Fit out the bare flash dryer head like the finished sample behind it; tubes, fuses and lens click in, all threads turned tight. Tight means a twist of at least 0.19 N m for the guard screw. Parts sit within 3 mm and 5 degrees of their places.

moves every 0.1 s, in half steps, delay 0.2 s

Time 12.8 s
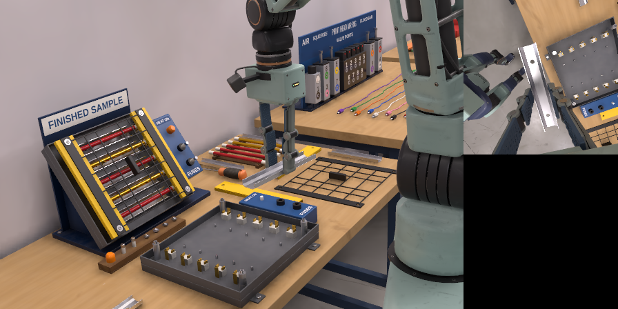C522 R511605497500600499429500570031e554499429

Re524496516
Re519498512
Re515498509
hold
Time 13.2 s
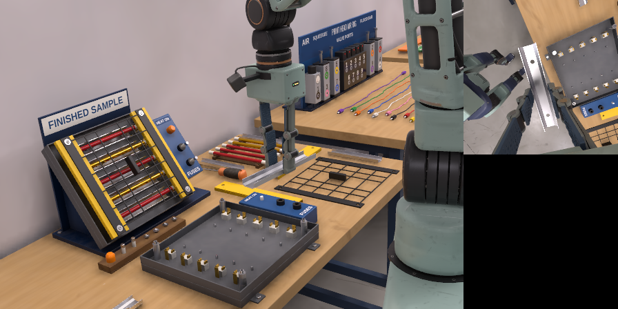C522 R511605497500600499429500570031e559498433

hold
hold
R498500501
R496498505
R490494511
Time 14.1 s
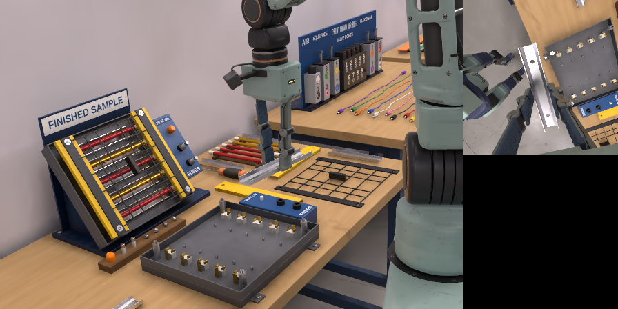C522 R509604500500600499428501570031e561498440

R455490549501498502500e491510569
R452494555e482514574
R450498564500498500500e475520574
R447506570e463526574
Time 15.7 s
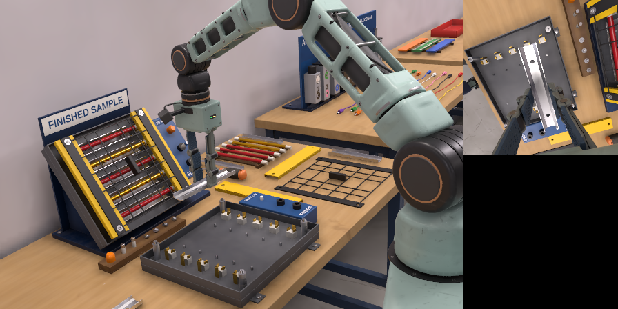C522 R468639554501600500424501564031e521537494

R481548514501494502500e479540511
R485536509501494502500e484532508
R488524507501496502500e489520505
R493514504
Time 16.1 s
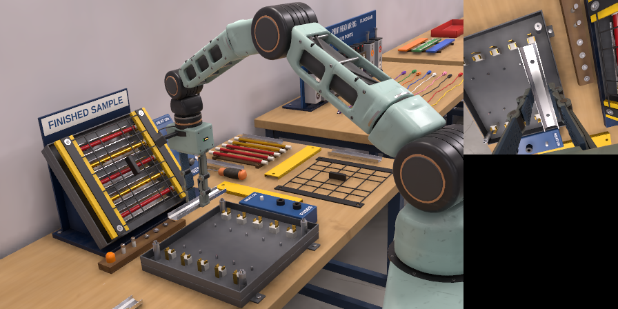C522 R463652558500600500420501561031e515547497

hold
hold
R501500497
R505510492
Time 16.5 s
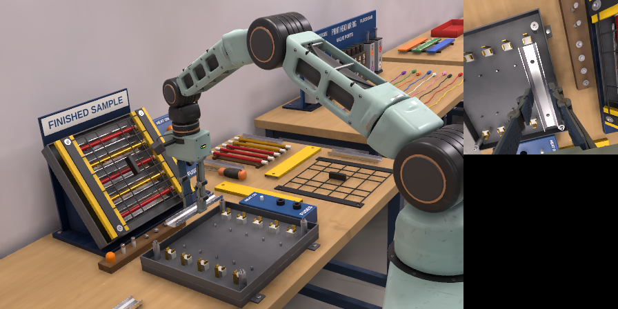C522 R461654558500600500420500560031e515549497

R507522489
R502534496500498500500
R495538508
R496526509
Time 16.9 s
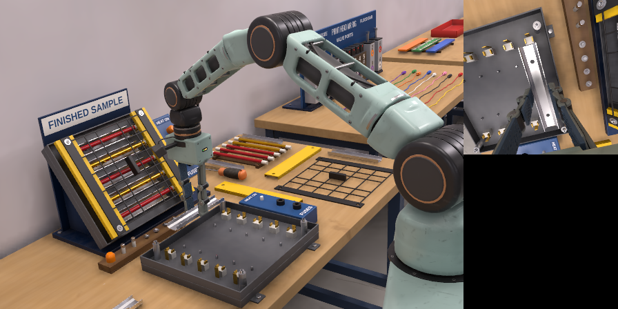C522 R462657557500600500420500560031e514549497

R499508503
R500498500
hold
R500504500
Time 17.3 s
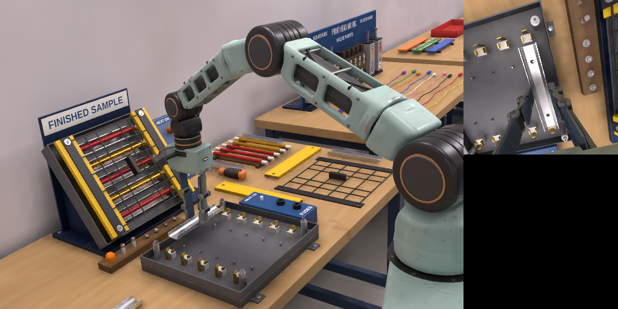C522 R462662558500600500419500559031e514552498

R503522501
R504542502502500499500
R502542503
R501530502
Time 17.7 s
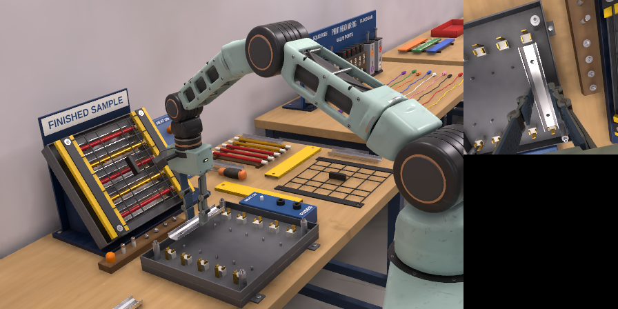C522 R462665558500600500419500559031e513555499

R500518500
R502518499
R500510500
hold
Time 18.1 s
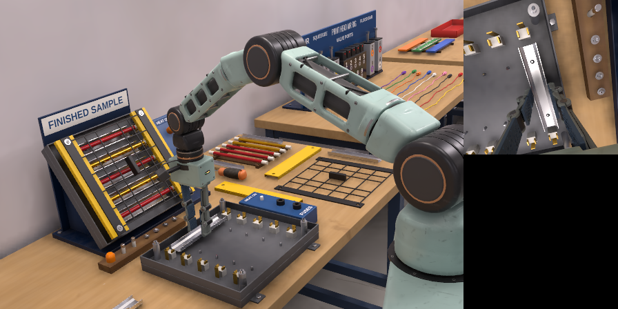C522 R462671558500600501419500559031e512558500

hold
R500502500500500500510
R500502500500500500508
hold
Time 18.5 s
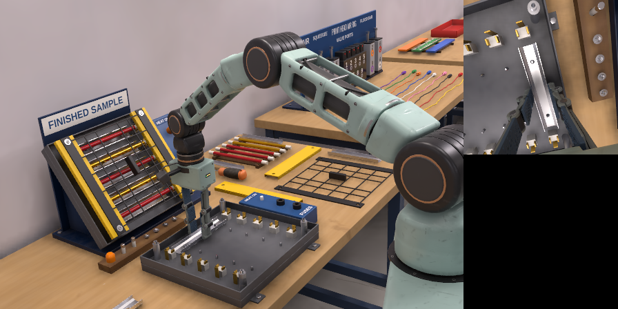C522 R462672558500600501419500559033e512558500

hold
R499488498
R499470498
R491458482
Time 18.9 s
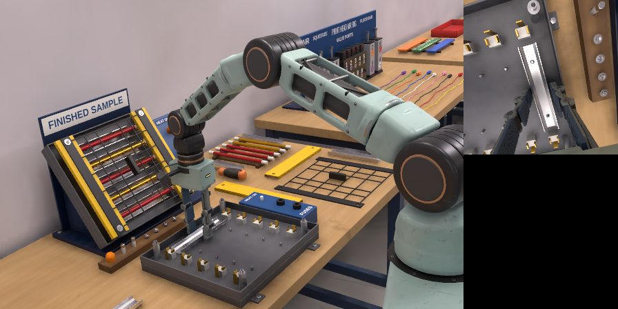C522 R462672558501600501419500559040e512557500

R480456452
R469458427500500500509
R465458416
R463462413
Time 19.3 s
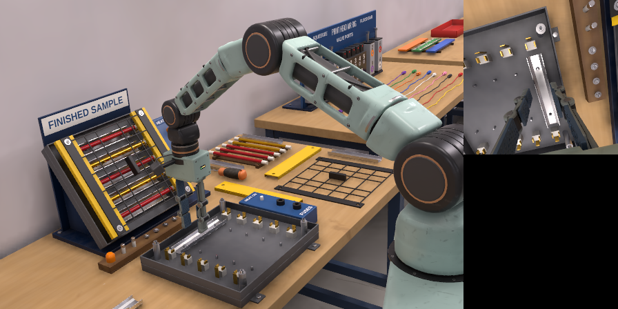C522 R458662549500600501419499559040e512548494

R461470414
R457482411497500499500
R453498412
R448512415
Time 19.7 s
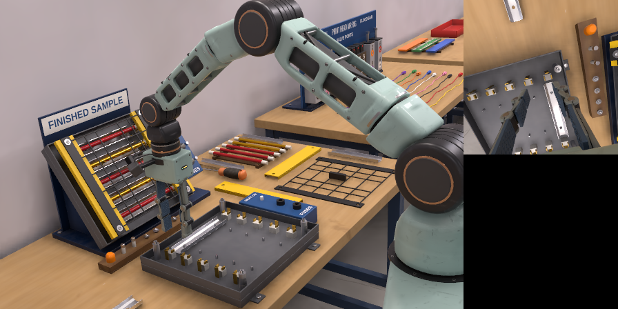C522 R450656530500600501419499559049e509539483

R446520416
R445522419
R442522418
R443522420
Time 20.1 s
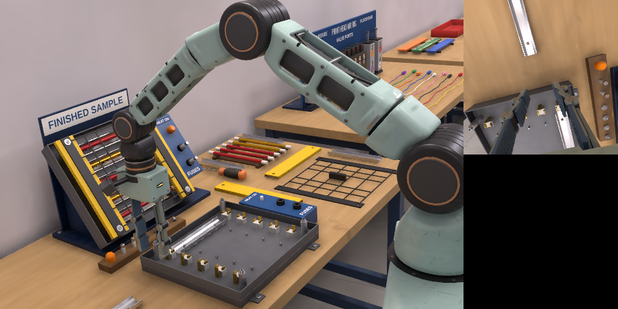C522 R438659512500600501419500559049e502540475

R445522419
R446518420e466522455
R446518420498502501500
R453518431
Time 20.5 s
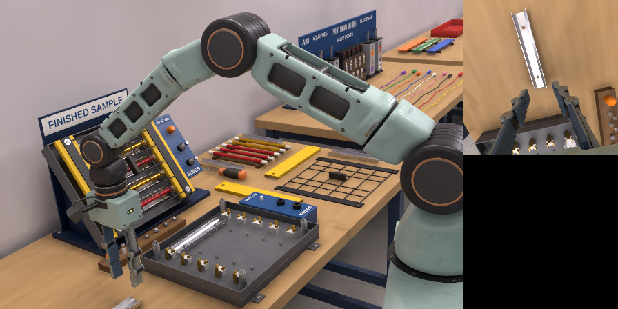C522 R426664494501600501419500559049e494545466

R468518452
R482512474
R494506490
hold
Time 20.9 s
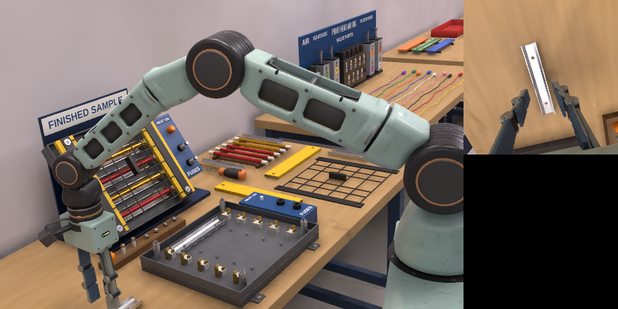C522 R418667483501600500420500560049e489550460

hold
hold
R501516502
R501532502500498500500
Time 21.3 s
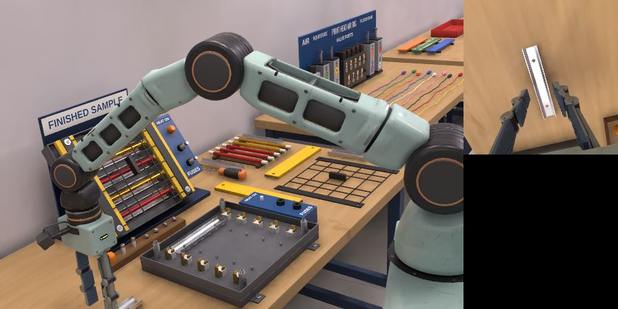C522 R418667483500600500420500560049e489550460

R501540502
R500534500
R500526500
R500516500
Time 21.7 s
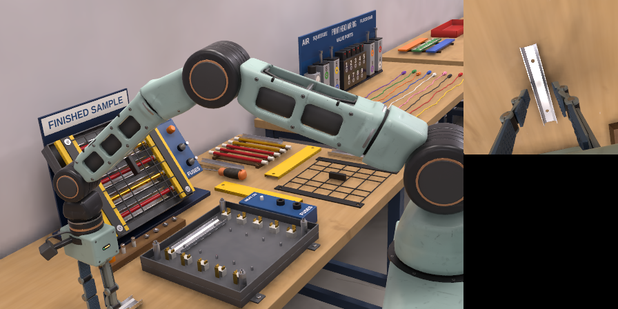C522 R418675483500600500419500559049e488554461

R500508500
hold
hold
R500500500500500500480
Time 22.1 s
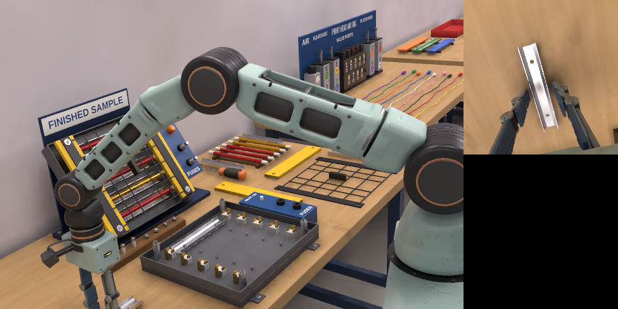C522 R418677483500600500419500559049e487556462

hold
hold
hold
hold
hold
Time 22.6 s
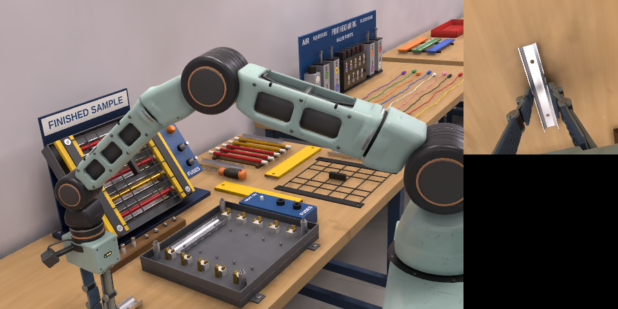C522 R418677483500600500419500559031e487556462

R500500500500500500496
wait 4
R505478504
R511456514
R530440538
R549442561
R557444578
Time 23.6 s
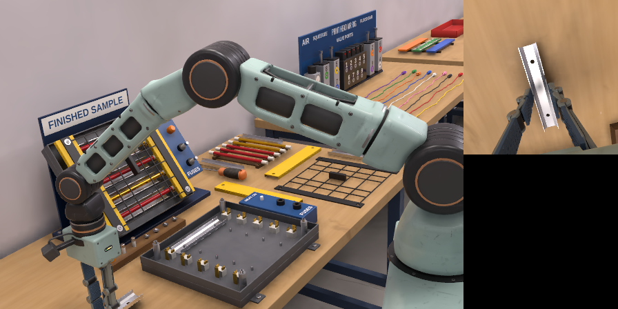C522 R420671485500600500419500559031e490549463

R560450583
R559462584
R561470587
R562482586
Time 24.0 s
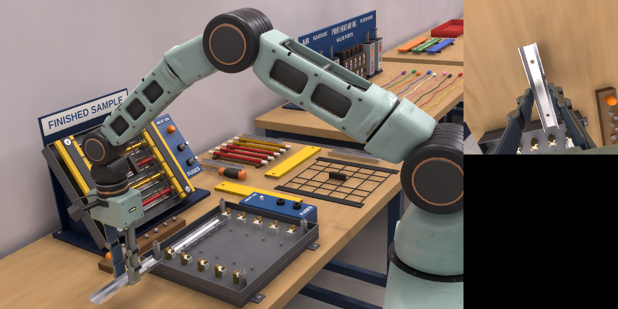C522 R433659502500600500419500559031e500540472

R567490590
R566498588
R568502587e529500536
R572510587
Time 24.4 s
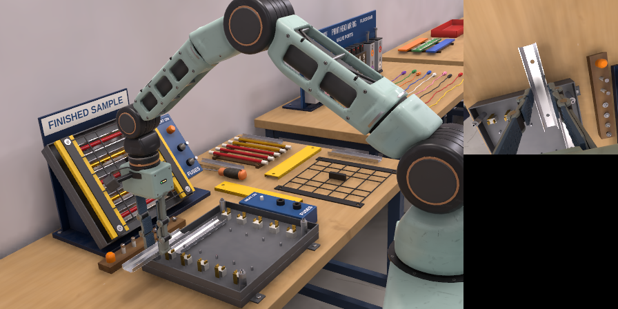C522 R447656521500600500419500559031e508537481

R571514585
R570516584
R567520578502500499500
R553524559
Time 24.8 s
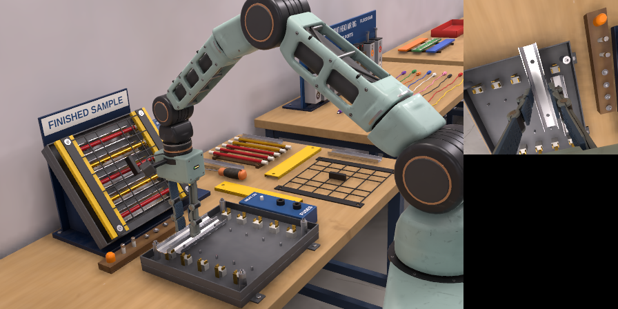C522 R462658540500600499419500559031e515539490

R534524536
R515514517
R505504504
hold
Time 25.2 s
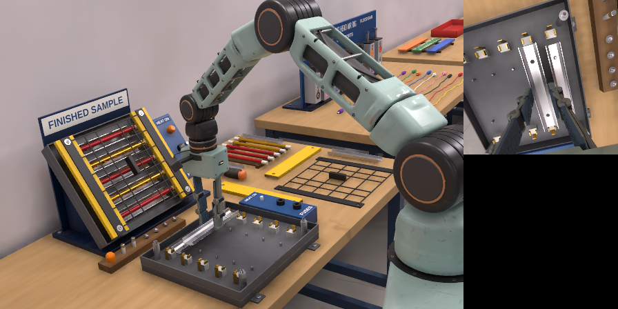C522 R472663551500600500419500559031e519542496

R500500500
R500502500
R500520500
R500536500
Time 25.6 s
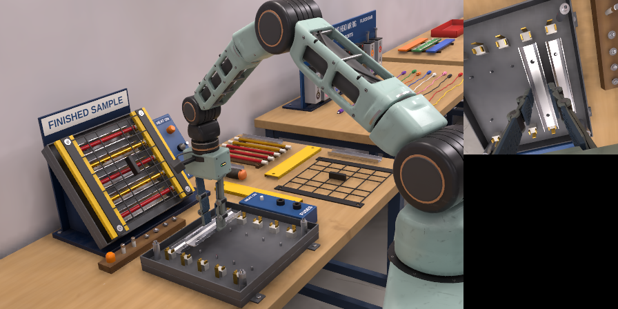C522 R472663551500600500419500559031e518542496

R500536500
R500526500
R499518498
R500514500
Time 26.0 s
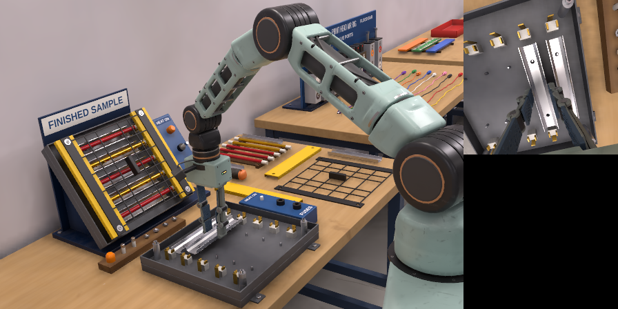C522 R472670551501600500419500559031e517546497

R500508500
hold
hold
R500502500500500500510
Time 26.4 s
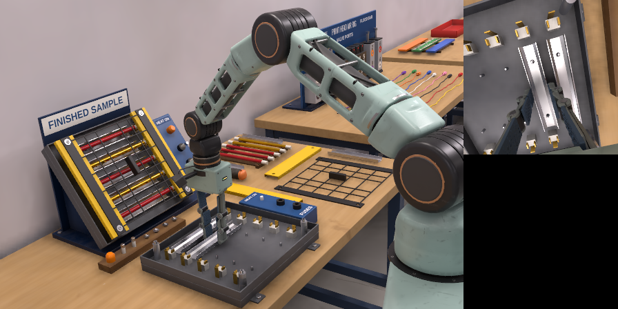C522 R472672551500600500419500559031e517547498

R500502500500500500508
hold
hold
R500488500
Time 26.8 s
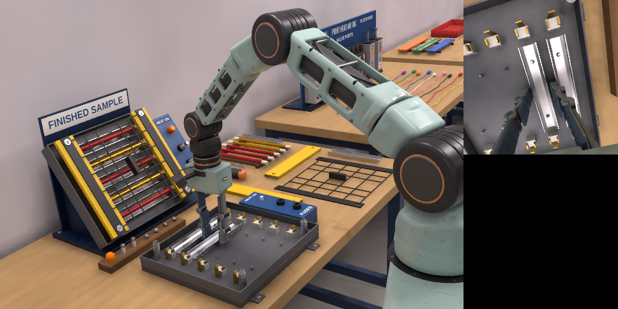C522 R472672551500600500419500559040e517547498

R500466500
R506442491
R518428480
R526438470
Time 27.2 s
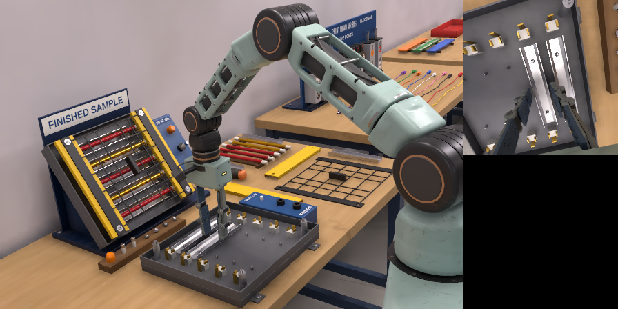C522 R473666551500600500419500559040e518543496

R531468462
R523494469
R512500485
hold
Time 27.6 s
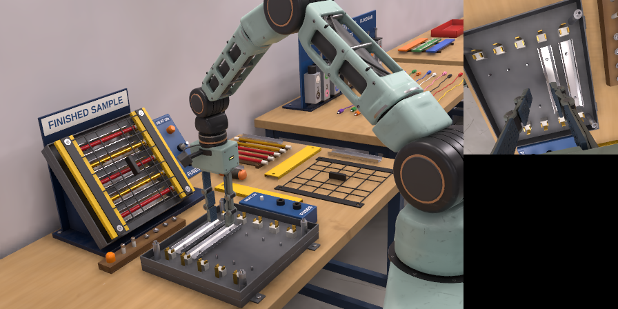C522 R478657544500600500419500559040e523532490

R500502500
hold
hold
hold
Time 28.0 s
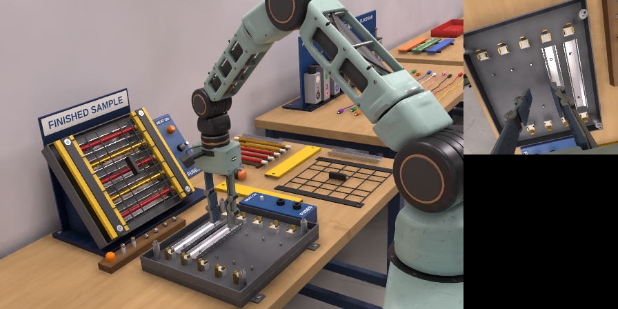C522 R479657543500600500419500559040e523532490

B500499500
B501497499
B501494498
B502492497
B502489497
B503487496
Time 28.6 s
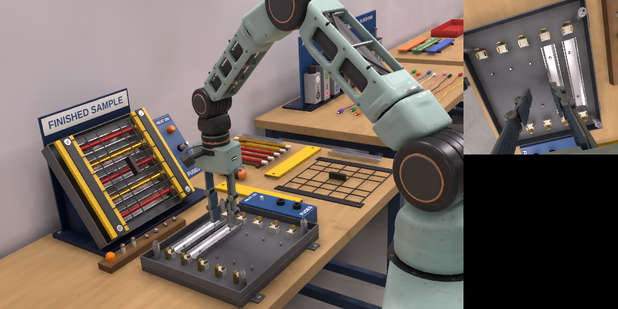C522 R479657545500600500420500559040e524532493

B503485495
B504483495
B504480494
B504478493
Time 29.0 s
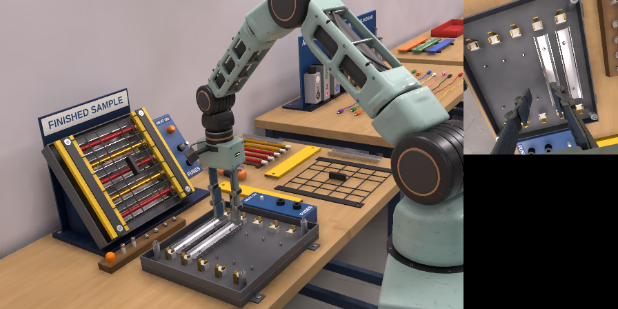C522 R482657552500600500420500560040e525532500

B505476493
B505475493
B506473492
B506471491
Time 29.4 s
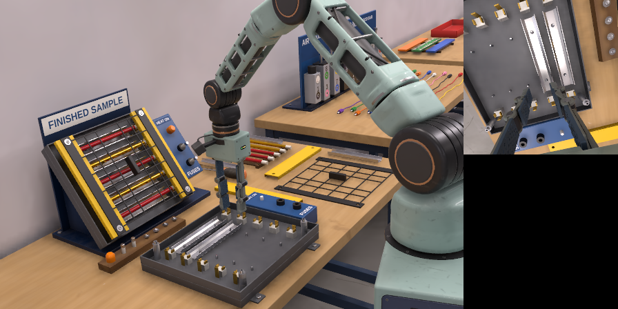C522 R485657564500600500422500562040e528532511

B506470490
B506468490
B507467490
B507465490
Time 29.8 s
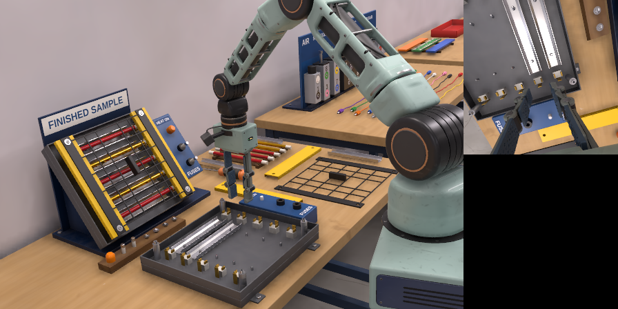C522 R491657580500600500423500564040e532532526

B508464489
B508463488
B508463488
B508461488
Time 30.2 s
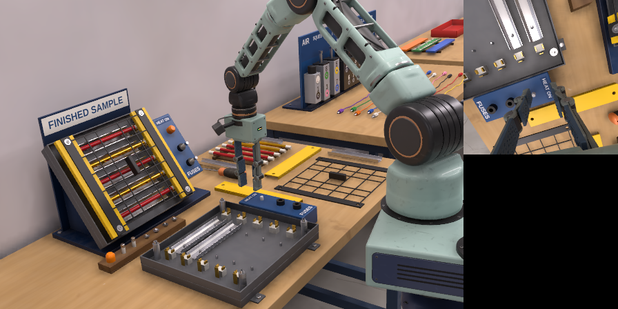C522 R497657598500600500425500567040e537532543

B508461488
B508460488
B508460488
B508460488
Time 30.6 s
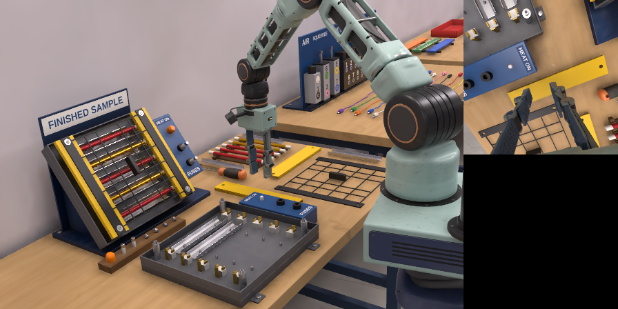C522 R506657618500600500428500569040e544532562

B508459487
B508460488
B508460488
B508460488
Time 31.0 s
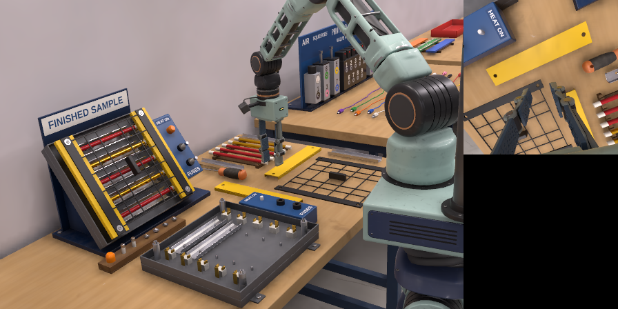C522 R515657638500600500431500572040e551532581

B508461488
B508462488
B508462488
B507463489
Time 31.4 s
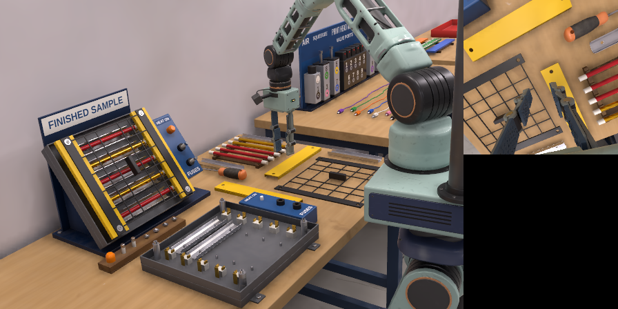C522 R525657657500600500433500575040e559532599

B507464489
B507465489
B507467490
B507468490
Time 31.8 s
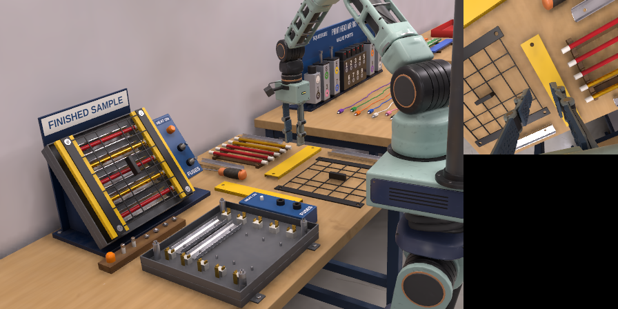C522 R535657675500600500436500577040e567532615

B506470491
B506471491
B505473492
B505475492
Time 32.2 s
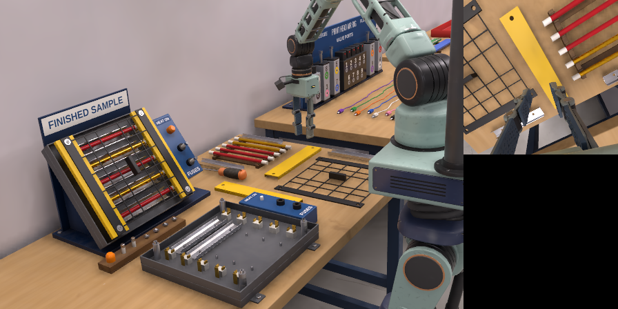C522 R544657690500600500438500579040e574532629

B505476493
B505479493
B504481494
B503483495
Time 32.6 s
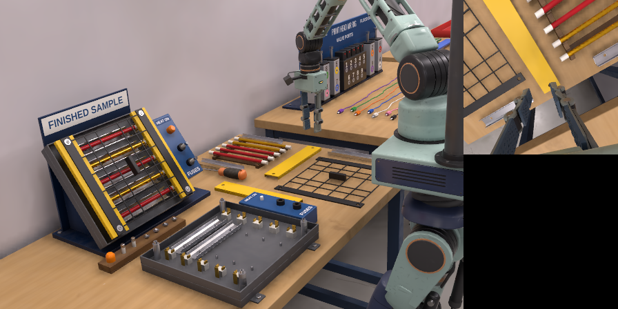C522 R552657702500600500440500580040e579532640

B503485495
B503487496
B503489497
B502491498
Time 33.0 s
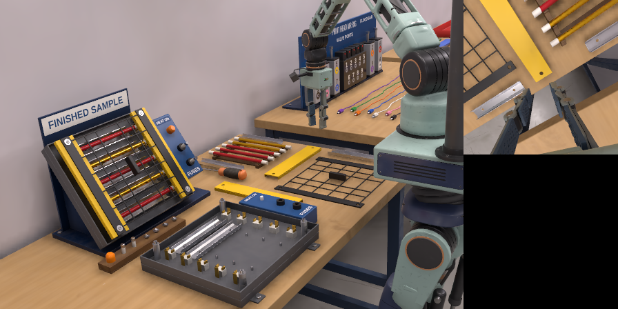C522 R557657710500600500441500581040e583532646

B501494498
hold
B500499499
hold
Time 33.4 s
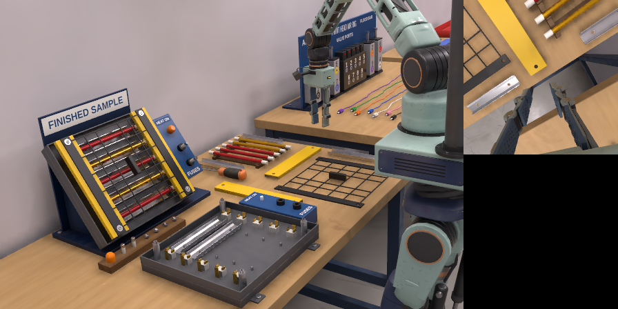C522 R559657713500600500442500581040e585532649

hold
hold
R501500497500502500500
R510498486500508500500
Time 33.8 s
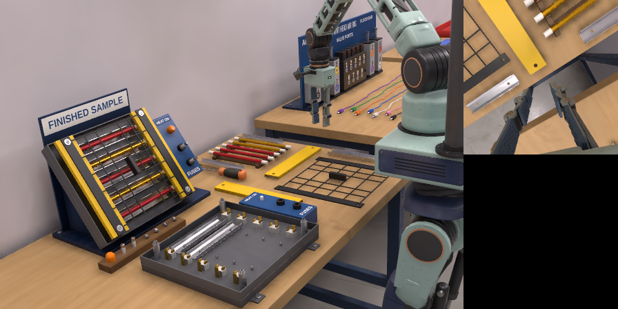C522 R559657713500600500442500581040e585532649

R524498474500516500500
R534502463500526500500
R536506459500532500500
R533510458500534500500
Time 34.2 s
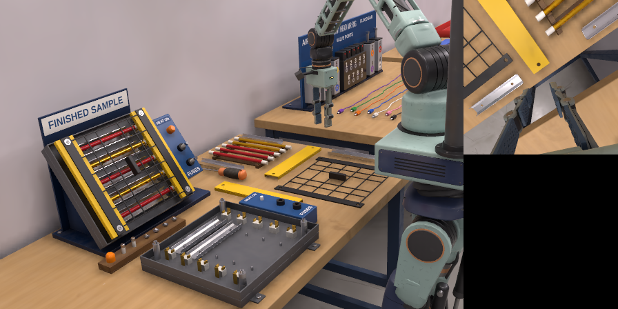C522 R563657709500600500449500586040e586528646

R529510463500534500500
R526510470500534500500
R522510475497534499500
R520510479497536499500
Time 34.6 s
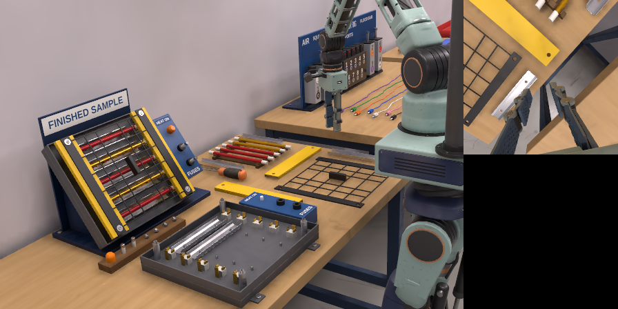C522 R570659701500600501473499596040e587524642

R516510481500534500500
R515510482500534500500
R513510483500536500509
R513510483500534500500
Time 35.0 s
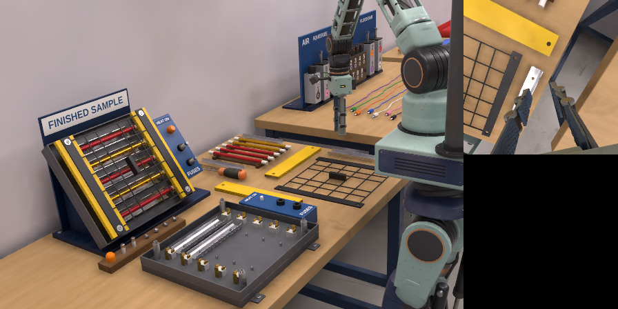C522 R574661696500600500500500600040e587523641

R513510483500534500500
R515508479500534500500
R518510475500534500500
R522510470500534500500
